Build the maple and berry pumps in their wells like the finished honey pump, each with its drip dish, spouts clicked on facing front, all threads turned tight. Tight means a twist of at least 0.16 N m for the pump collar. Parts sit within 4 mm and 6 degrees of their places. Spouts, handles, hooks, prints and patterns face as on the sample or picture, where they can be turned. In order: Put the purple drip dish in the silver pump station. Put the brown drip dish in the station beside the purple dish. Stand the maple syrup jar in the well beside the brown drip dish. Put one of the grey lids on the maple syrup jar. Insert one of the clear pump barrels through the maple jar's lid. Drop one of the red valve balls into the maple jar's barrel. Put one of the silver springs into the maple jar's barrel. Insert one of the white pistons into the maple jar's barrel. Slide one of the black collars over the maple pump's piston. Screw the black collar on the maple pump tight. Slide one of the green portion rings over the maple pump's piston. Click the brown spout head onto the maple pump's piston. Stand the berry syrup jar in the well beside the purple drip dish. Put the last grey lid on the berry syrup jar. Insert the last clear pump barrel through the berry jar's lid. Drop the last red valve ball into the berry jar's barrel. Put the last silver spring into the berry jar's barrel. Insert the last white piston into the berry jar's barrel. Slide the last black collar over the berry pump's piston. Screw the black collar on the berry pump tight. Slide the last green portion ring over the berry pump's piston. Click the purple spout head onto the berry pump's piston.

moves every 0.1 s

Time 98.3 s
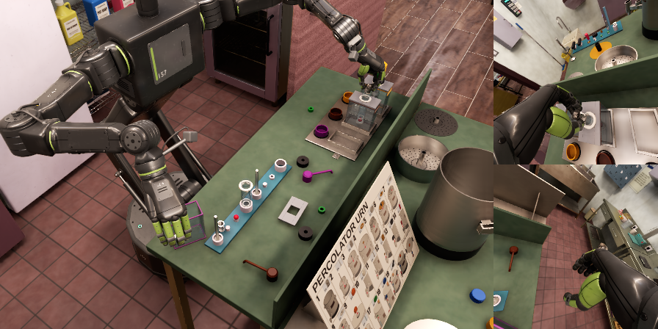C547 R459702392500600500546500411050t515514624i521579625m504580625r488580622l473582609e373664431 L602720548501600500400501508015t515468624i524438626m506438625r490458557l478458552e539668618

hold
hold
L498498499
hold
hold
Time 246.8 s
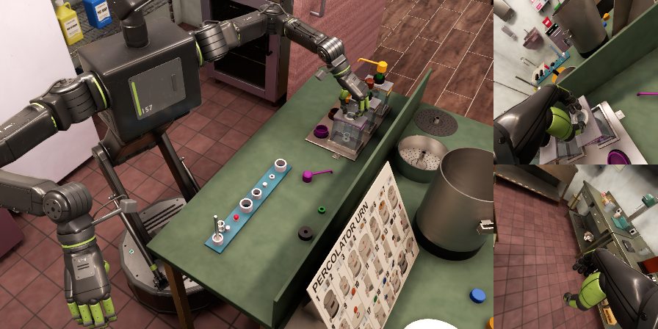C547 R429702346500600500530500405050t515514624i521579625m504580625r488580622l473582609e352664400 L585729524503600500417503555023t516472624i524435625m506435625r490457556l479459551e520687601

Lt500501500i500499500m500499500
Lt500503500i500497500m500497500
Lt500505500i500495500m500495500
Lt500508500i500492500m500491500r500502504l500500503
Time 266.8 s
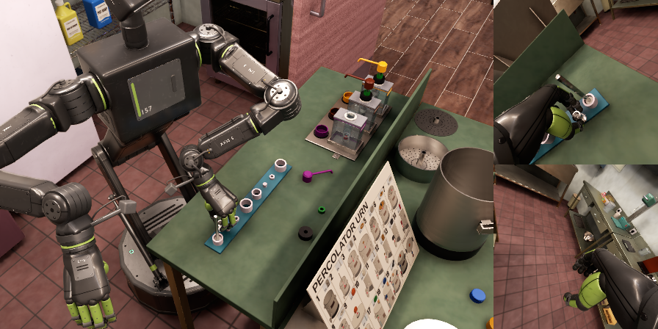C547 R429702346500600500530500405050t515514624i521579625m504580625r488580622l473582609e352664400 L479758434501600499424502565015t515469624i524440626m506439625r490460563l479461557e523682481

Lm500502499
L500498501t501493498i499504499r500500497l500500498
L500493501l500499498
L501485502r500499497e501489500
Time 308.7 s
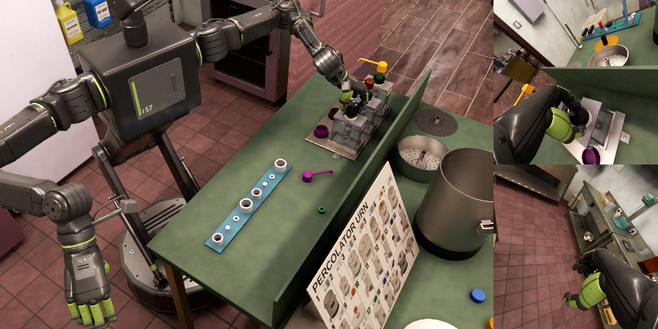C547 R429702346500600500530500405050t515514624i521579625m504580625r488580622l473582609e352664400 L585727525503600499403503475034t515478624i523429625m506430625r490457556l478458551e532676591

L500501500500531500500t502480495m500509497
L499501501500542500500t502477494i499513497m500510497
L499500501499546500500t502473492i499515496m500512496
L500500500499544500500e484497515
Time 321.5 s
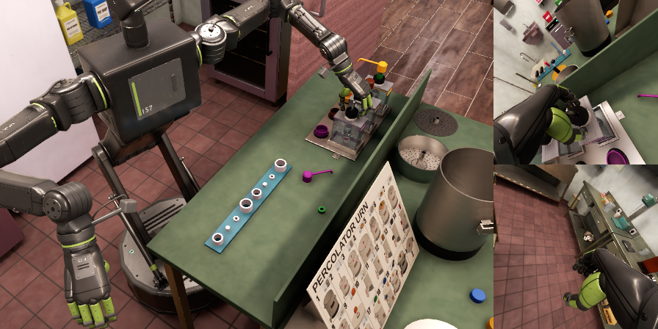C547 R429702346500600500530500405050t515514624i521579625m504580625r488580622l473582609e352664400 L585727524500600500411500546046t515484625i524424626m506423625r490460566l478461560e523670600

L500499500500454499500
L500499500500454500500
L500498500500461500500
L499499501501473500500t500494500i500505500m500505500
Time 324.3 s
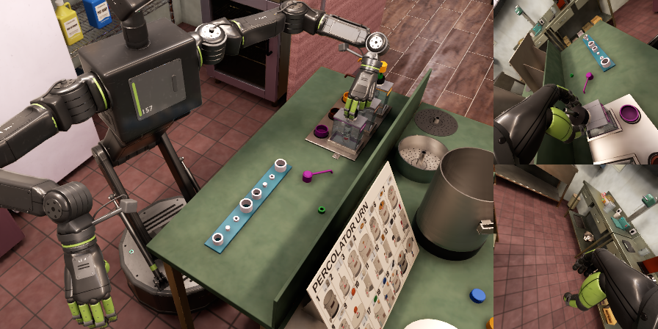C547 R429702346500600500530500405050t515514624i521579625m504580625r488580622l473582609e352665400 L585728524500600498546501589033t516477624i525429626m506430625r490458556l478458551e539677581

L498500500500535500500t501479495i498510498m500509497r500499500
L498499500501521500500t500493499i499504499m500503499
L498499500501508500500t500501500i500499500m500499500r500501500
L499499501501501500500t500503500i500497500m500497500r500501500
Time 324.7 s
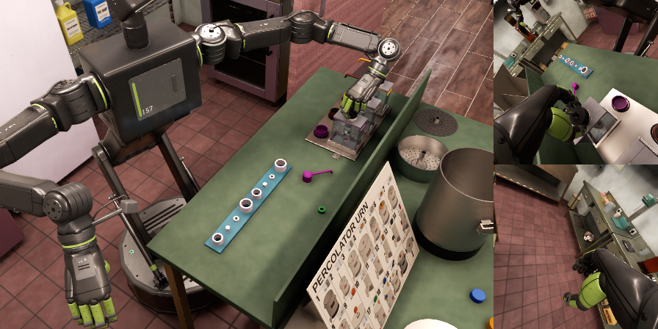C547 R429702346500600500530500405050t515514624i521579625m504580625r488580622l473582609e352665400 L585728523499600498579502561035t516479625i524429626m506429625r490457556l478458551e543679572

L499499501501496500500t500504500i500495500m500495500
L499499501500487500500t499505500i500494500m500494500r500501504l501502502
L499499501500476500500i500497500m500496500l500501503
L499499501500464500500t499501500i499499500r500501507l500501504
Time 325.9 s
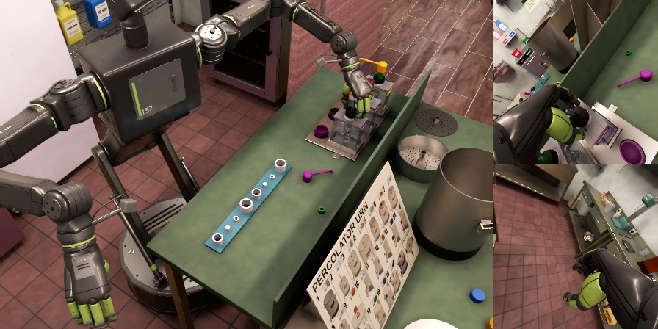C547 R429702346500600500530500405050t515514624i521579625m504580625r488580622l473582609e352665400 L586727524501600500443501582046t515484625i524423626m507423625r490460566l479461559e523668600

L498500500500465500500
L499499500500464500500
L500499501500463500500
L500499500500459499500
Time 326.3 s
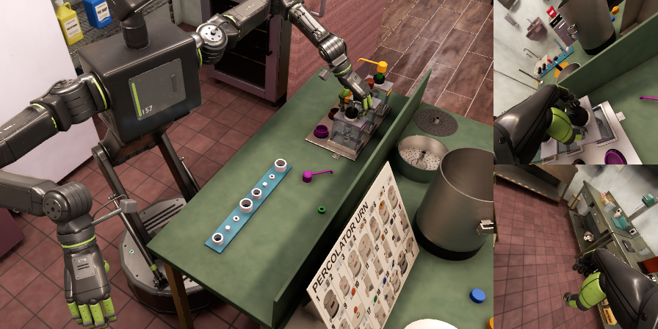C547 R429702346500600500530500405050t515514624i521579625m504580625r488580622l473582609e352665400 L585728524500600501412500548046t515484625i524423626m507423625r490460566l479461560e523667599

L500499500500454499500
L501498500500456499500
L500498500500464500500t500497500i500503500m500503500
L499499501500477500500t500494500i500505500m500505500
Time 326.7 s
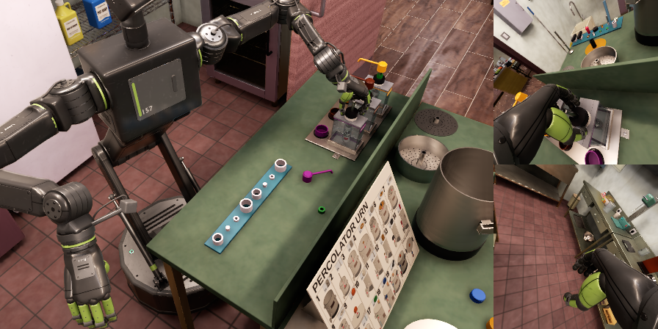C547 R429702346500600500530500405050t515514624i521579625m504580625r488580622l473582609e352665400 L585728524501600500401501486046t515484625i524423626m507423625r490460566l479461560e532672591

L499500501500489500500i500506500m500505500
Lt500495500i500506500m500505500
Lt500500499i500506500m500505500
Lt500497499i500502499m500501499
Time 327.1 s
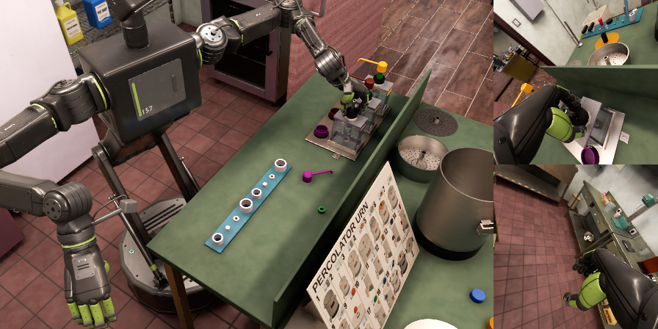C547 R429702346500600500530500405050t515514624i521579625m504580625r488580622l473582609e352665400 L585728524501600500404501471036t515479625i524429626m507428626r490460566l479461560e533673589

Lt501486497i499506498m500505498r500500498l500500499
Lt502474494i499510497m499508497r500500497l500500497
L499499500500508500500t503471492i498513497m499512496l501500497
L499499500500519500500r500500497
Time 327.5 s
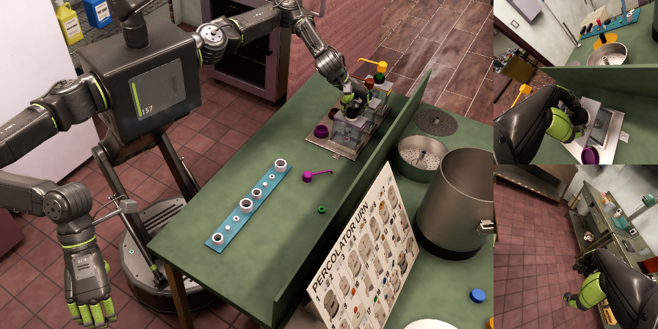C547 R429702346500600500530500405050t515514624i521579625m504580625r488580622l473582609e352665400 L585728524501600500403501476033t515477624i524429625m506429625r490460564l479461557e533673590

L499500501500532500500i498514497m500513496r500500497l501499498
L499500501500543501500t502473492i499515496m500512496l501500498e479488522
L499500501500545501500t501473492r500500497l500500498
L499500501499541500500l500500498
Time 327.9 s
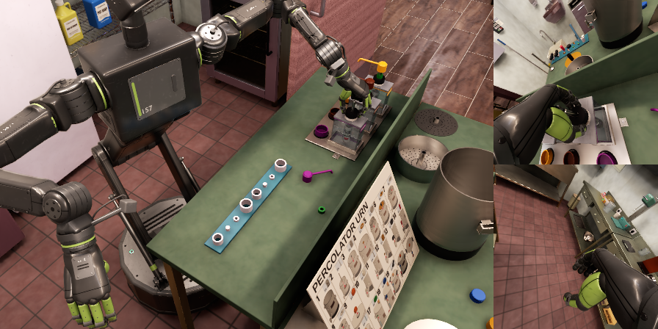C547 R429702346500600500530500405050t515514624i521579625m504580625r488580622l473582609e352664400 L585728524500600501405500532033t516477624i524430625m506430625r490460561l479460555e525668598

L499500501499538500500
L499500500500536500500r500499497l500499498
L500500500500534500500
L500500500500534500500
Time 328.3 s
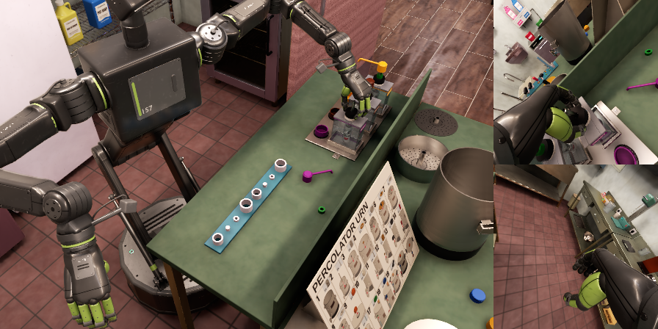C547 R429702346500600500530500405050t515514624i521579625m504580625r488580622l473582609e352664400 L585728524501600500431500572033t515477624i524430625m506430625r490459558l479460553e522666600

L500500500500536500500r500499499l500499499
L499500500499539500500
L499500500499542500500
L499500499500547500500r499499499
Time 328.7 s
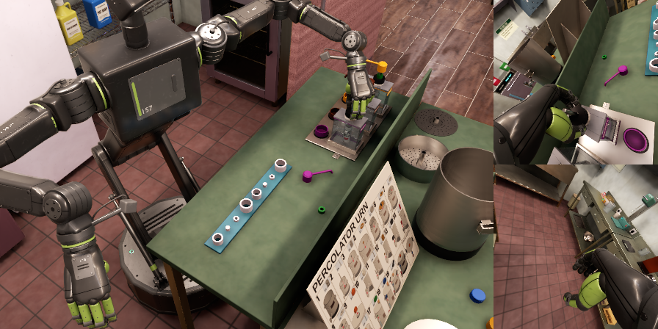C547 R429702346500600500530500405050t515514624i521579625m504580625r488580622l473582609e352664400 L585728524500600499488501599033t515477624i524430625m506430625r490458557l478459551e528671595

L499500499500550500500
L499499499500551500500
L499499499500549500500
L498499500500542500500
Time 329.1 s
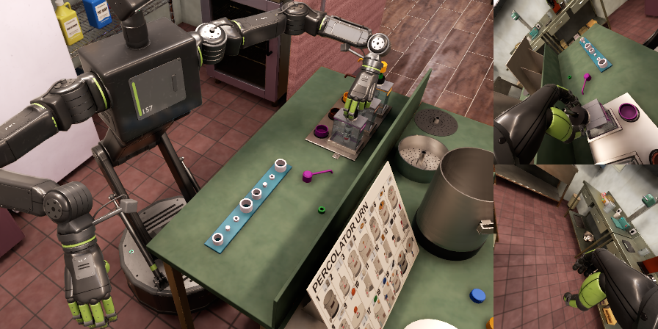C547 R429702346500600500530500405050t515514624i521579625m504580625r488580622l473582609e352664400 L585728524500600498558502581033t515477624i524430625m506430625r490458556l478458551e539677580

L498499500501530500500t501483496i499509498m500507498
L498498500501517500500t500497500i500501500m500501500
Lt500502500i500498500m500498500
L499498501501500500500t500503500i500496500m500496500
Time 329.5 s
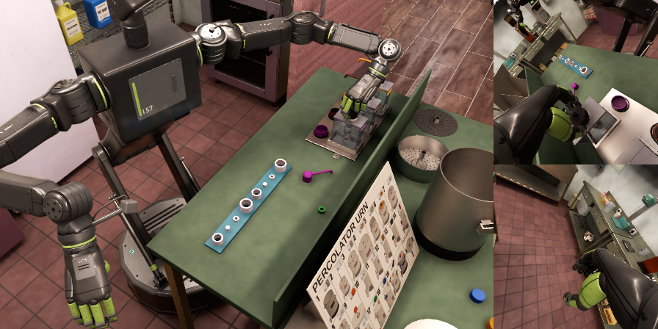C547 R429702346500600500530500405050t515514624i521579625m504580625r488580622l473582609e352664400 L585728523499600498579502561036t515479625i525429625m506429625r490458556l478458551e543679572

L499499501501493500500t500505500i500494500m500494500r500501501l500501501
L499499500500483500500m500495500r501503503l500502504
L499499501500473499500i499498500m500498500r500501506l500501503
L499499501500461499500t500501500r500501505l501502503
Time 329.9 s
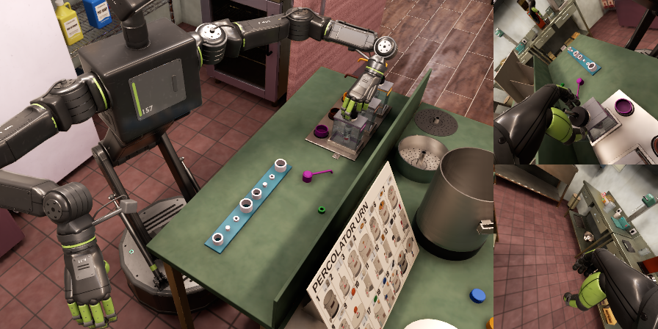C547 R429702346500600500530500405050t515514624i521579625m504580625r488580622l473582609e351664400 L585728523499600499567502574045t515483625i525423625m506423625r490460558l478460554e540678578

L499498501500452500500l501501504
L499498501500449500500t500499500r500500502l501501504
L499498501500451499500r500500502l500499503e473486534
L499499500499455499500r500500502l500500502
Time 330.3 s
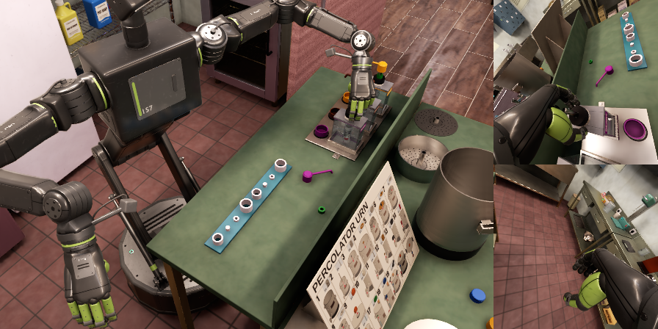C547 R429702346500600500530500405050t515514624i521579625m504580625r488580622l473582609e352664400 L585728524500600500494500600045t515483625i524423625m506424625r490460563l479461558e529671594

L499499500499458499500r500500502e480481518
L499499501500462500500r500500502
L498498500500466500500
L499498500499468500500
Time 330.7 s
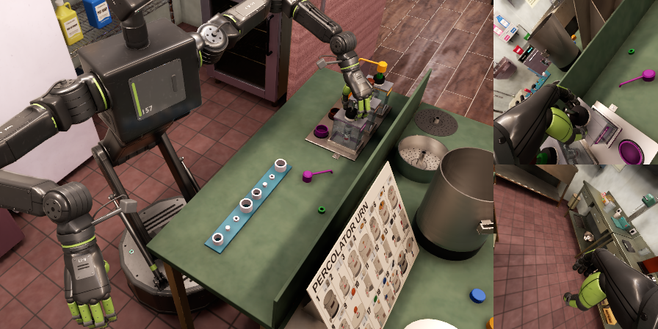C547 R429702346500600500530500405050t515514624i521579625m504580625r488580622l473582609e352665400 L585728524501600500441500580045t515483625i524423625m506424625r490460566l478461560e523664599

L499499500500467500500
L499499500500467500500
L500499500500466500500
L500499500500461499500
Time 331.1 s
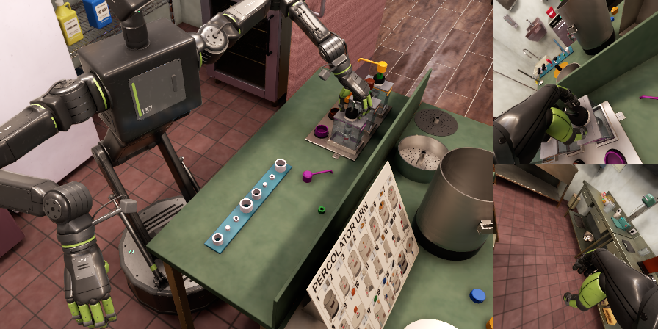C547 R429702346500600500530500405050t515514624i521579625m504580625r488580622l473582609e352665400 L585728524500600500412500548045t515483625i524424625m506424625r490460566l478461560e524663598

L500498500500454499500
L500498500500456499500
L500499500500463500500t500498500i500501500m500501500
L499499501500475500500t500494500i500505500m500505500
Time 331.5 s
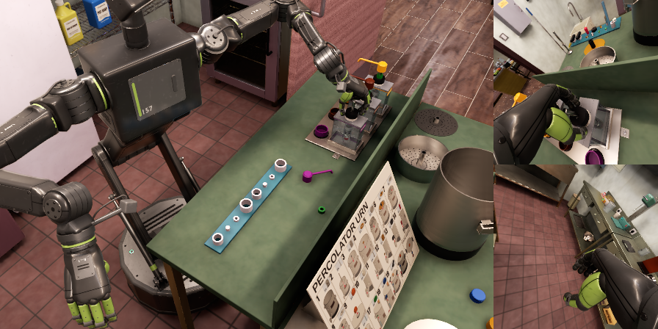C547 R429702346500600500530500405050t515514624i521579625m504580625r488580622l473582609e352665400 L585728524501600500402501482044t515483625i524424625m506424625r490460566l478461560e532671591

L499499501501488500500
L499499501501496500500t500494500i500505500m501505500
Lt500500499i500501500m501505500
Lt500499500m501500500
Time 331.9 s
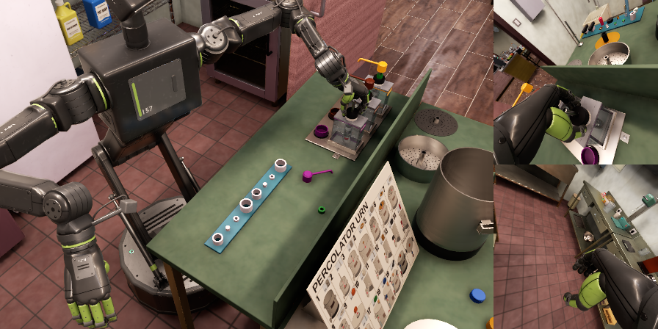C547 R429702346500600500530500405050t515514624i521579625m504580625r488580622l473582609e352665400 L585728524501600501404501471036t515479625i524427626m507429626r490460566l478461560e534673589

Lt500488498i499506499m500504499r500500499l501499499
Lt501477495i499510498m499508497r500500497l501500497
L499500500500507500500t501481495i499508498m499507497
L499500500500518500500t502480495i499510498m499509497r500500497l501500497
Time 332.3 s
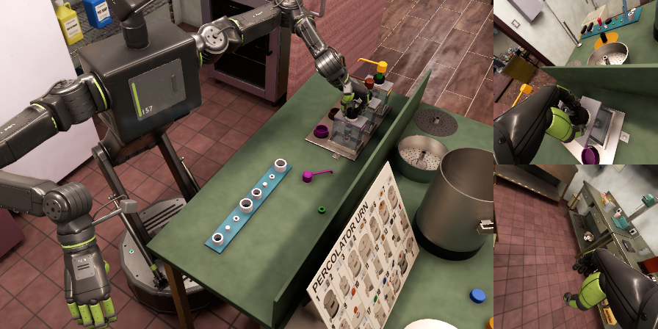C547 R429702346500600500530500405050t515514624i521579625m504580625r488580622l473582609e352665400 L585728524501600501403501475033t515477625i524428625m506429625r490460564l479461557e533672589

L499500501499531501500r500500497l501499497
L499501501499543501500
L499501501500545500500t502479494r500500497l500500498
L499500500500540500500t501477493i499512497m500510497r500499497l500500498
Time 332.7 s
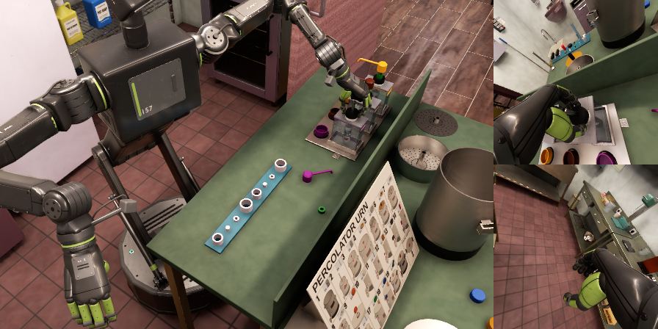C547 R429702346500600500530500405050t515514624i521579625m504580625r488580622l473582609e352665400 L585728524501600501405501530033t516477624i524428625m506429625r490460560l479460554e525663597

L499500500499536501500t501474492i499514497m500512496l500500498
L499500500499534500500r500499498l500499498
L500500500500532500500r500499498
L500500501500531500500t502474492
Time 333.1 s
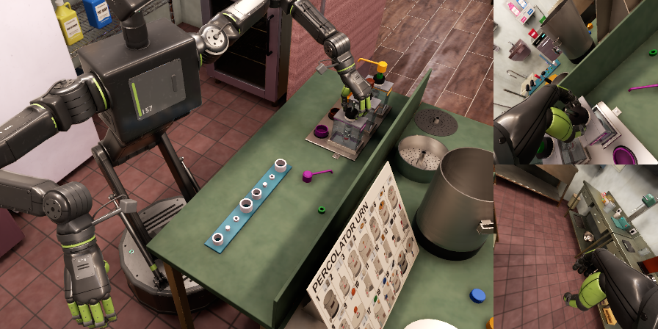C547 R429702346500600500530500405050t515514624i521579625m504580625r488580622l473582609e352665400 L585728524501600500428501569033t515476624i524428625m506429625r490459558l479460552e523661599

L499501500500533500500e505517499
L499501499500536500500r499499499l500499499
L499500499500539500500
L499500499500544500500
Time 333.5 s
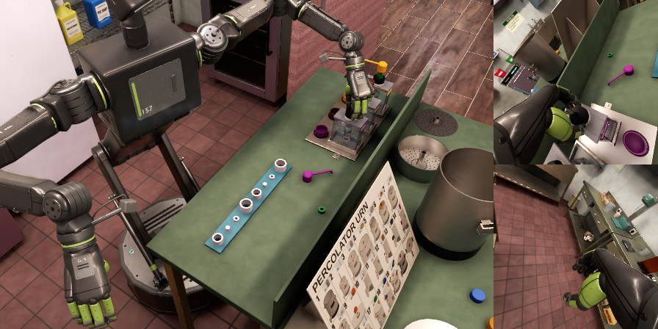C547 R429702346500600500530500405050t515514624i521579625m504580625r488580622l473582609e352665400 L586728524501600499478501598033t516476624i524429625m506430625r490458556l478459551e527668596

L498500499500549501500
L498501499500552501500
L498500499500552500500
L498500500500547500500e524515460
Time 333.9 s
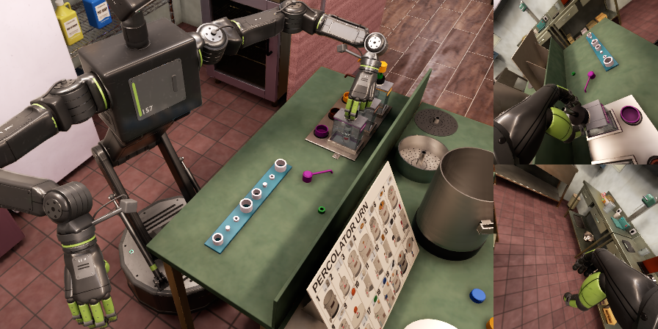C547 R429702346500600500530500405050t515514624i521579625m504580625r488580622l473582609e352665400 L586728524500600498550502586033t516476624i524429625m506430625r490458556l478458551e538677582

L498500500501538500500t502476493i498513497m500511497r500499500
L498499500502525500500t501489498i499506499m500505499
L497499500501512500500t500501500i500499500m500499500r500501500
L498499501t499502500i500497500m500497500r500501500
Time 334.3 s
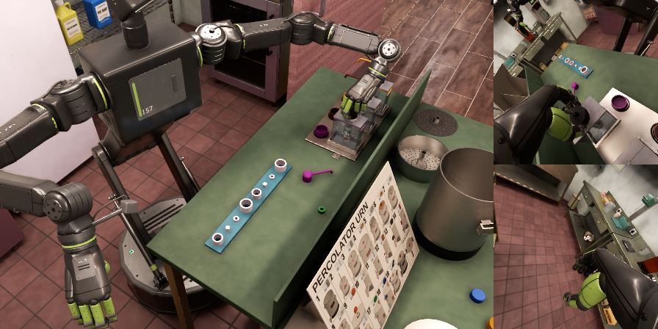C547 R429702346500600500530500405050t515514624i521579625m504580625r488580622l473582609e352665400 L585728523499600498579502561035t516478625i524428626m506429625r490458556l478458551e543680572

L498499501501498500500t499504500i500495500m500495500
L499499501501489500500t499505500i500495500m500494500r500501502l500501501
L499499501500480500500t499505500i500497500m500496500r500501506l501502505
L499499501500468500500t500503500i500499500r500501505l500501504
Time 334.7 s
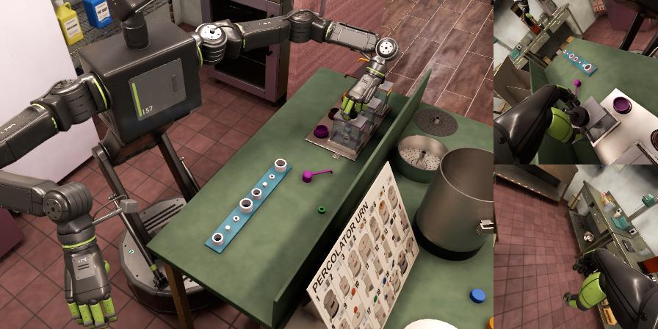C547 R429702346500600500530500405050t515514624i521579625m504580625r488580622l473582609e352665400 L585728523500600498569502572046t515483625i524423626m506423625r490459558l478460552e541679576

L499498501500456500500t500500499m501500500l500501503
L499498501500450500500t500499500r500500502l500500502
L499498501500449500500r500500502
L499498500500451499500r500500502l501500502
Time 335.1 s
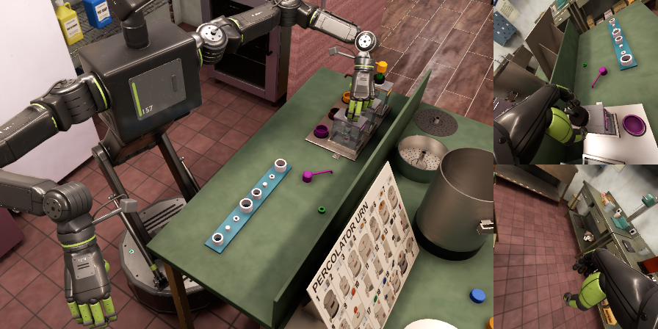C547 R429702347500600500530500405050t515514624i521579625m504580625r488580622l473582609e352665400 L585728524500600499506501600046t515483624i524423626m507423625r490460563l478460556e531672592

L499499500500455499500r500500502
L499499501499459499500r500500502l500500502e483477514
L499498500499464499500r500500502l500500502
L499498500500468500500e494478501
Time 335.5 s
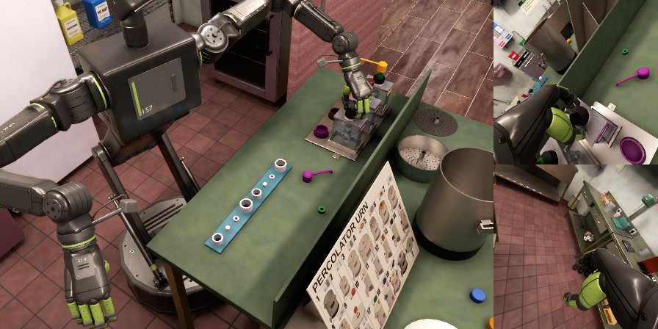C547 R429702346500600500530500405050t515514624i521579625m504580625r488580622l473582609e352664400 L586728524501600500446501584046t515483625i524423626m507423625r490460565l478461558e523663598

L498499500500470500500r500500501
L498499500500469500500
L500498499499468500500
L500499500499467500500
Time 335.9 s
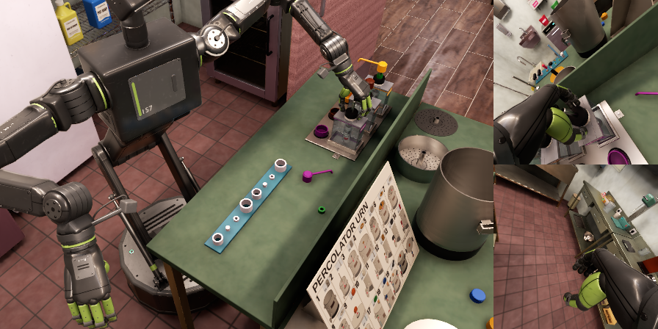C547 R429702346500600500530500405050t515514624i521579625m504580625r488580622l473582609e352664400 L585728524500600500414500551046t515483625i524423626m507423625r490460566l478461559e523658597

L500499501500462500500
L500499501501455499500
L500499500500456499500
L500499500500464499500t500497500i500503500m500502500
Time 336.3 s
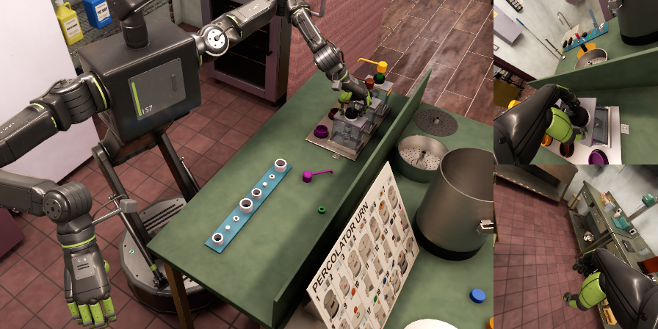C547 R429702346500600500530500405050t515514624i521579625m504580625r488580622l473582609e352664400 L585728524501600500400501493046t515483625i524423626m507423625r490460566l478461559e530666592

L500499501501477500500t500495500i500505500m500505500
L499499501501489501500t500495500i500506500
Lt500495500i500506500m500505500
L499499501500499500500t500501500i500506500m500505500
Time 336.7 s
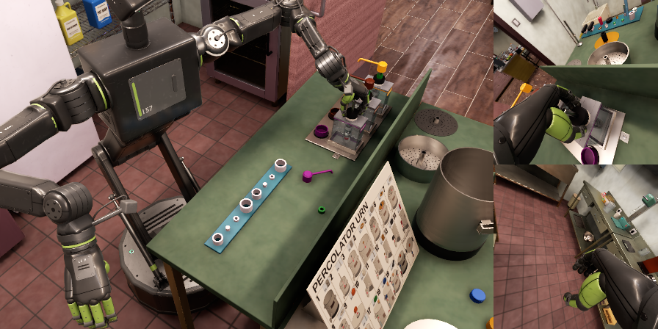C547 R429702346500600500530500405050t515514624i521579625m504580625r488580622l473582609e352664400 L586728524501600501404501471037t515479625i524428626m507428625r490460566l478461559e534672589

Lt500498500i499502500m500501500
Lt501487497i499505498m499504498r500500499l501500499
L499499500500501500500t502475493i498509497m499507497r500500497l501500497
L499500500500508500500t502470491i498513496m499511496
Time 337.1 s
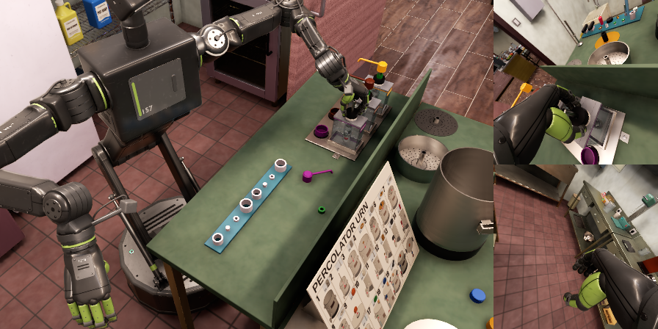C547 R429702346500600500530500405050t515514624i521579625m504580625r488580622l473582609e352664400 L586728524501600501404501471034t515478624i524429625m506429625r490460565l479461558e534672588

L499500500500519500500t502473492m500512496r500500497
L499500501499533500500i499515496r500500497l500500498
L499500501499544501500l500500498
L498500501500544501500r500500497l501499498
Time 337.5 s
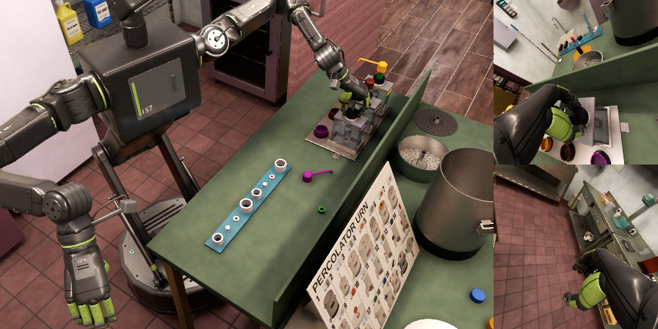C547 R429702346500600500530500405050t515514624i521579625m504580625r488580622l473582609e352664400 L586729524501600500400501507033t516477624i524430625m506430625r490460562l479460555e527662595

L499500500499538500500i498514497r500499497l501499498
L499500500499533500500
L500500500499532500500r500499497l500500498
L500500500500530500500
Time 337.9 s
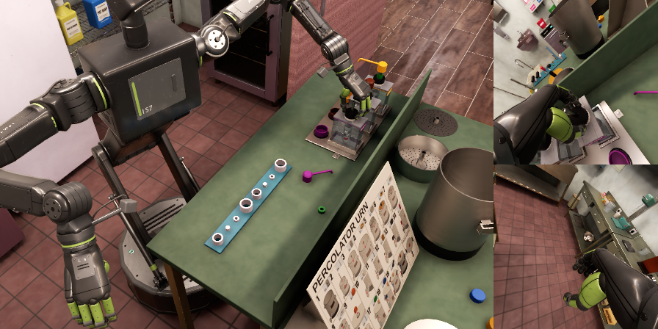C547 R429702346500600500530500405050t515514624i521579625m504580625r488580622l473582609e352664400 L585729524500600500423500564033t515477624i524430625m506430625r490459558l479459553e523656597

L500500501500529500500e501517504
L500500500500530500500r500499499l500499499e503527504
L499500500500535500500e508531499
L499500500500539500500
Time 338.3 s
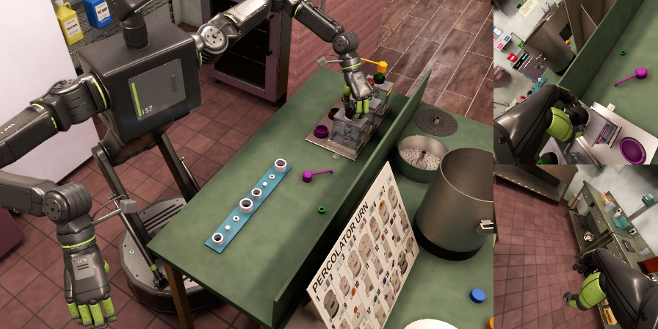C547 R429702346500600500530500405050t515514624i521579625m504580625r488580622l473582609e352665400 L585729524500600499454501589033t516477624i524430625m506430625r490459557l479459551e525666598

L499500499500542500500t501473492r499499499
L499500499500547500500
L499500499500551500500
L499500499500552500500
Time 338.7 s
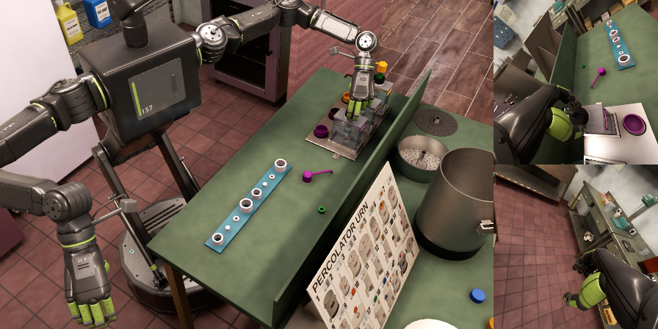C547 R429702346500600500530500405050t515514624i521579625m504580625r488580622l473582609e352664400 L585729524500600498518502598033t515477624i524430625m506430625r490458556l478459551e534674588

L499500500500548500500
L499500500500540500500
L498500500501529500500t501485496i499508498m500506498
L498499500501516500500t500499500i500501500m500501500e506501485
